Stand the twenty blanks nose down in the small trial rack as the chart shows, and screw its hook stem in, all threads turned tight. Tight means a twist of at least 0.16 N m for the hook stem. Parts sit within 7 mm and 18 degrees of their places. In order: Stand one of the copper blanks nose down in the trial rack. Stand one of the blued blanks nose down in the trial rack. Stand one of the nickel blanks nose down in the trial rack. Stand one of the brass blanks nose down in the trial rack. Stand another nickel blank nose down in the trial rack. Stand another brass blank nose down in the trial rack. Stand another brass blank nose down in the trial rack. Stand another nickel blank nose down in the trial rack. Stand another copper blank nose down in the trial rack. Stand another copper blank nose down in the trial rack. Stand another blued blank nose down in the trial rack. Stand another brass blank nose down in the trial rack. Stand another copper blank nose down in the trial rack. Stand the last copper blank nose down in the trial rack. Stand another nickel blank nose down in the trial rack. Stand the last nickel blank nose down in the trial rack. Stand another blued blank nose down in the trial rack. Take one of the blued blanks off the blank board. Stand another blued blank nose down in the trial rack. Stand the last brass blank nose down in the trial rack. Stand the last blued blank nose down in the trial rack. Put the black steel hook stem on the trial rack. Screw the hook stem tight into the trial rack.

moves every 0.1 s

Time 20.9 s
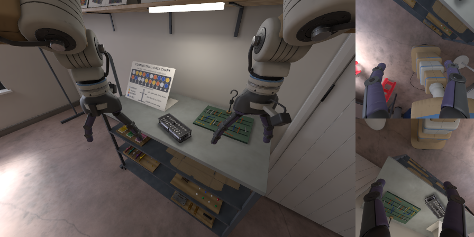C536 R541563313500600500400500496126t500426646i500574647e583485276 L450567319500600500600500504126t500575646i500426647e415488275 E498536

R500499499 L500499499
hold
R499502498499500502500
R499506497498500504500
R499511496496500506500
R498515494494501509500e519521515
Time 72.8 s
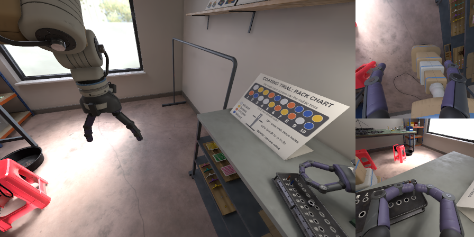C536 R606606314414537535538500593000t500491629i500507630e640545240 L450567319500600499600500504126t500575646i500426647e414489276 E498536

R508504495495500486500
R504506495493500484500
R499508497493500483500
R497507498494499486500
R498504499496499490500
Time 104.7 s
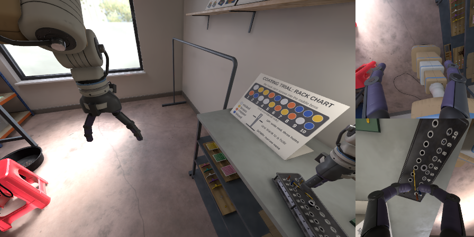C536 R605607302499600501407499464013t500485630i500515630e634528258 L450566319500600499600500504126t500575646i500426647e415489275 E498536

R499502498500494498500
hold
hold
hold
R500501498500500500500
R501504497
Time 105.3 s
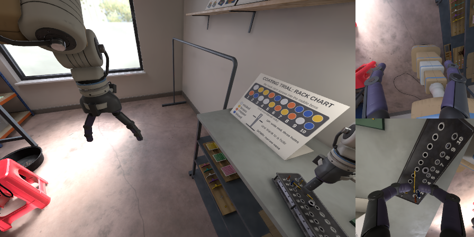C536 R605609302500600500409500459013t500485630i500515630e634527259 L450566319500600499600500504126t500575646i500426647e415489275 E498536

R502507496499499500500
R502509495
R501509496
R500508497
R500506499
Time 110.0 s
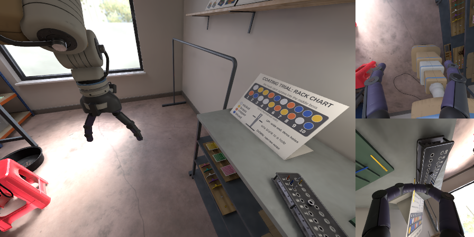C536 R627599275472582550408462512000t500492630i500506630e628545190 L450567319500600499600500504126t500575646i500426647e415489276 E498536

R538497449487531510500e482472475
R538500451488529509500e485476482
R536503453489526507500
R534507454491523506500
R533510454491520506500e496485497
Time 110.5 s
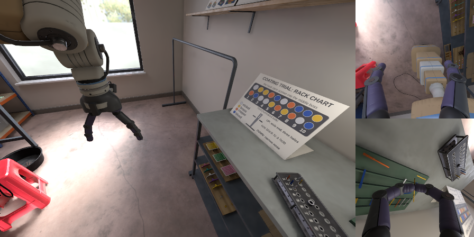C536 R648601249483588545433456560000t500492630i500506630e620533180 L450566319500600499600500504126t500575646i500426647e415489276 E498536

R533512455492519506500e501483504
R533512456492519505500
R533512456492518505500
R532513456492518505500
R528515462493516504500
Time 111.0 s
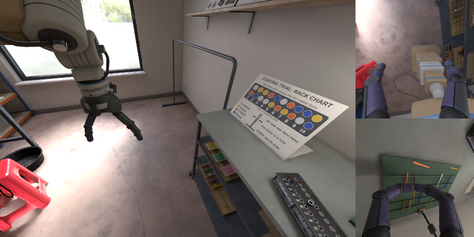C536 R666608225488592538463461584000t500492630i500506630e622528184 L450567319500600499600500504126t500575646i500426647e414489276 E498536

R522518471494513503500
R513521483496507502500
R505522493497503501500
R500520497
R499515499
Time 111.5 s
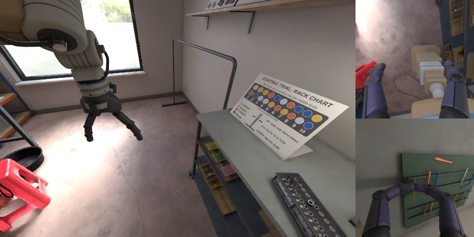C536 R671620219489593534472464589000t500492630i500506630e627533190 L449567319500600499600500504126t500575646i500426647e414489276 E498536

R499509499
R499504500
hold
hold
R499499499
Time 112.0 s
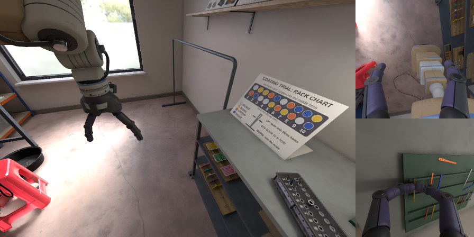C536 R671621219489593534472464589000t500492629i500506630e628534190 L450567320500600499600500504126t500575646i500426647e415489276 E498536

hold
hold
hold
R499498499
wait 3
Rt500504498
Rt500502499i500496498
Rt500499500i500501500
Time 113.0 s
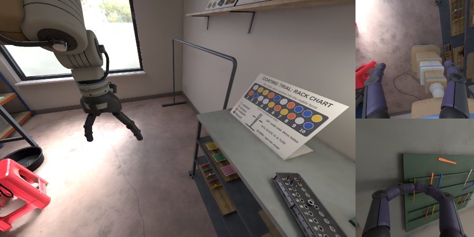C536 R671621219489593534472464589000t500492630i500506630e627534190 L450567319500600499600500504126t500575646i500426647e414489276 E498536

Rt500497500i500503500
Rt500495500i500505500
Rt500494500i500508500
hold
Rt500497500
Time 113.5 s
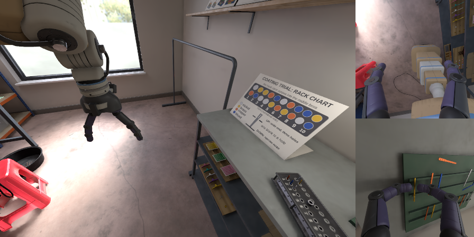C536 R671621219489593534472464589010t500486630i500513630e627534190 L450567319500600499600500504126t500575646i500426647e414489276 E498536

hold
hold
hold
R499497499
R499495499
R499492499500495498500
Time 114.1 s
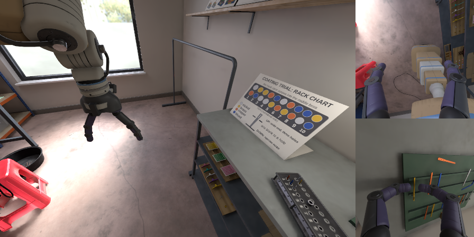C536 R671620219489593534471464589013t500485630i500514630e627534190 L449567319500600499600500504126t500575646i500426647e414489276 E498536

R499489499500488495500
R500490499500476491500
R501493500500464487500
R502496501500456485500
R502497500500452484500
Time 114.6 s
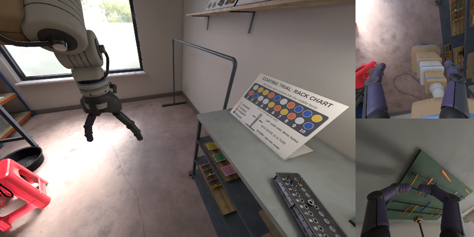C536 R672617219490596527421476556013t500485630i500514630e627526192 L450567320500600499600500504126t500575646i500426647e414489276 E498536

R502497500499452485500
R502497501499451485500
R503497501498451487500
R504497500498450488500
R504497500498450489500
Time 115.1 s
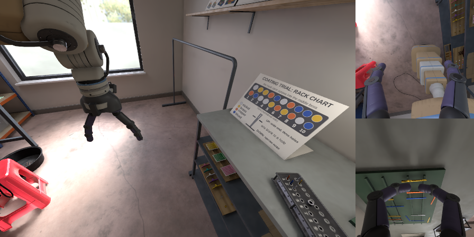C536 R675616219493598517405499469013t500485630i500514630e629518199 L450567319500600500600500504126t500575646i500426647e414489276 E498536

R504496501498450489500
R504496501497450491500e504490517
R505497501497450492500
R506497501497448493500
R505497501496450494500
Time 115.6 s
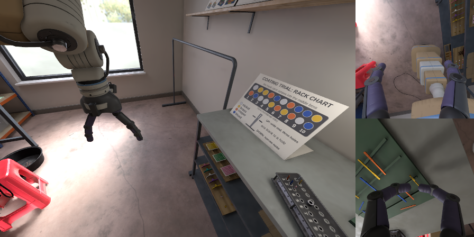C536 R678615220497600507471505405013t500485630i500514630e631512208 L450567319500600500600500504126t500575646i500426647e414489276 E498536

R504498500496452495500
R503499500496458496500
R502500500497468498500
R501502500499481499500
R500502500500491499500
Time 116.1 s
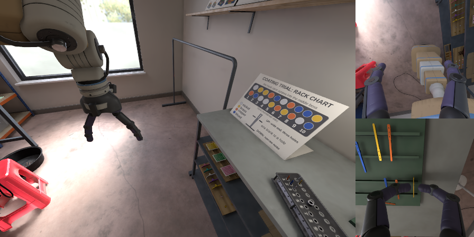C536 R679617220499600500528501404013t500485630i500514630e632509217 L450567319500600499600500504126t500575646i500426647e414489276 E498536

hold
hold
R499499498500500500500
R497501498
R495504497
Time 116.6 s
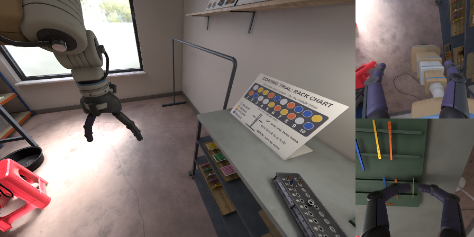C536 R679618220500600500530500405013t500485630i500514630e632510217 L449567319500600499600500504126t500575646i500426647e414489276 E498536

R494507497
R495510497
R497508498
R498506499
hold
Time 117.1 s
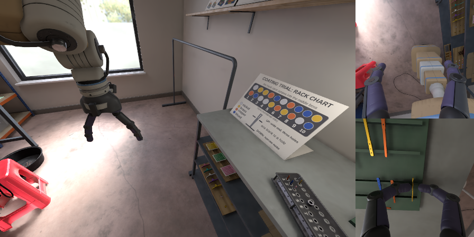C536 R677622220500600500530500405013t500485629i500514630e633512217 L449567319500600499600500504126t500575646i500426647e414489276 E498536

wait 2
Rt500500501
hold
R499497499
R499495499t500499501
R499495500
R499496502
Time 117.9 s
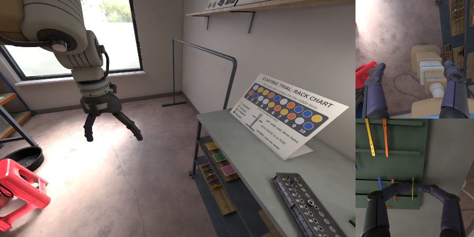C536 R677621220500600500530500405013t500484630i500514630e633511217 L450567319500600499600500504126t500575646i500426647e414489276 E498536

R497498507
R495498512
R496496510
R498493503
R503491497
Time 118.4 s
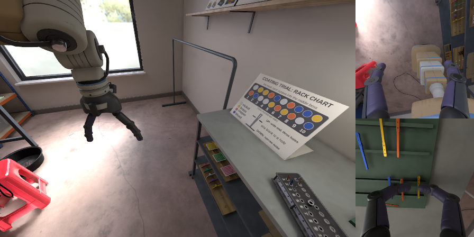C536 R676619224500600500530500405013t500484630i500514630e633510218 L449567319500600499600500504126t500575646i500426647e414489276 E498536

R507490493
R506491494
R504492496
hold
hold
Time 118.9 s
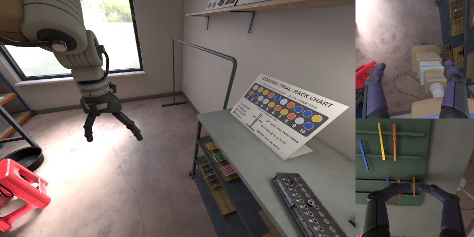C536 R679616222500600500530500405013t500484630i500514630e632509218 L449567319500600499600500504126t500575646i500426647e414489276 E498536

hold
R500502500500499499500
R500506500500497499500
R499509501500497500500e504509500
R499510501500497500500e504510500
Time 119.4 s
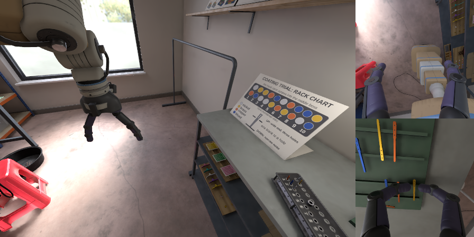C536 R679620222500600500533500406013t500484630i500514630e633511218 L450567319500600499600500504126t500575646i500426647e414489276 E498536

R499509500e504509501
R499505499
R499502499
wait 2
Rt500500501
Rt500504501i500495500
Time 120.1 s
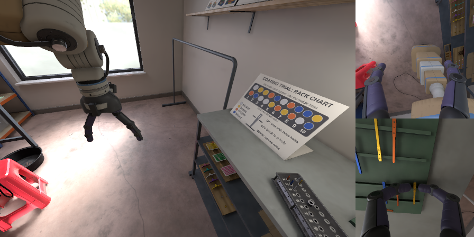C536 R679622222500600500534500406013t500485629i500514630e634513218 L450567319500600499600500504126t500575646i500426647e414489276 E498536

hold
Rt500504501i500495500
Rt500503501i500495500
Ri500495500
Rt500503501i500495500
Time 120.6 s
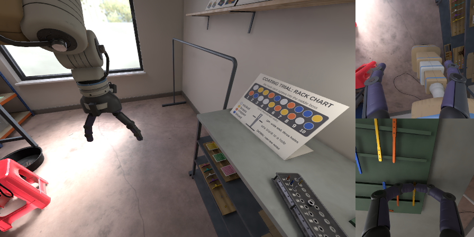C536 R680622223500600500534500406000t500491629i500508631e634513218 L450567319500600499600500504126t500575646i500426647e415489276 E498536

Rt500499500i500499499
Rt500501499i500496497
Rt500503497i500493495
Rt500504498
R499499499i500492496
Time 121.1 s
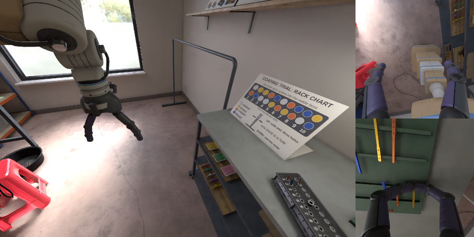C536 R679622222500600500534500406000t500490629i500507630e634513218 L450567319500600499600500504126t500575646i500426647e414489276 E498536

R499497499
R499494499
R497490501500502500500t500505497
R495486504500505501500
R489485511501513504500
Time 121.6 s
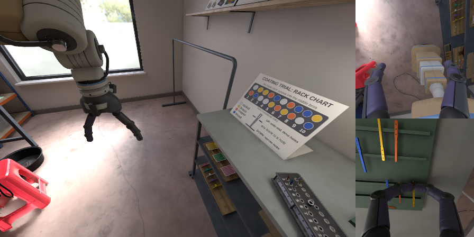C536 R679619223500600500531500405000t500490629i500506631e633511218 L449567319500600500600500504126t500575646i500426647e414489276 E498536

R482486519501523508500
R474488528501532511500
R468489536501540514500
R464488540499544516500
R462488543497546518500
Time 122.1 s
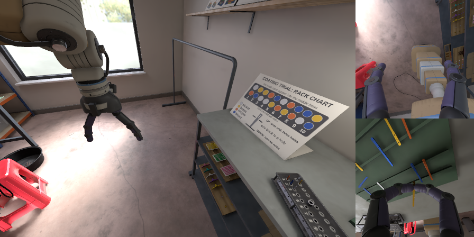C536 R664613240481598507470501405000t500490629i500506631e632509217 L450567319500600499600500504126t500575646i500426647e414489276 E498536

R462488542494545519500
R462488543492545521500
R462488542489543522500
R463489541487542522500e510525504
R464489540485541523500
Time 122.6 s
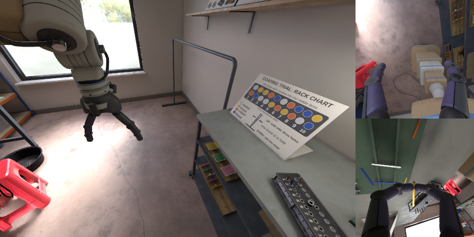C536 R644607263456588516416466459000t500490629i500506631e635517217 L450567319500600499600500504126t500575646i500426647e414489276 E498536

R464489539483540524500
R465490538481539525500
R466490537479538526500
R468490535476535527500
R471491532475533527500
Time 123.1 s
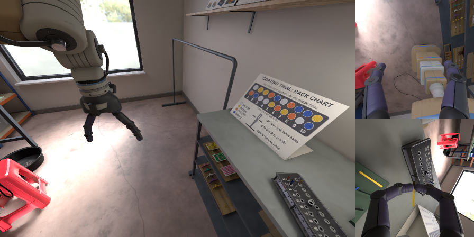C536 R625602283434571525438430535000t500490629i500506631e639530222 L450567319500600499600500504126t500575646i500426647e414489276 E498536

R472492531473532528500
R474492528472530528500
R476493525470527529500
R478494522469525530500
R482495519468523529500
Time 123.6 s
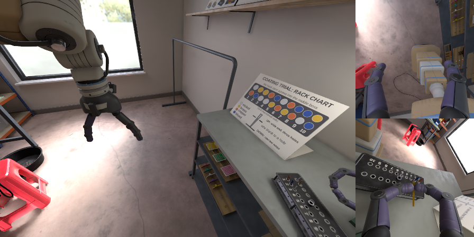C536 R611598299418548531505452587000t500490629i500506631e640539229 L450567319500600500600500504126t500575646i500426647e414489276 E498536

R484496516469520528500
R487500512475515524500
R489504507481511518500
R492505503489507510500
R495505501
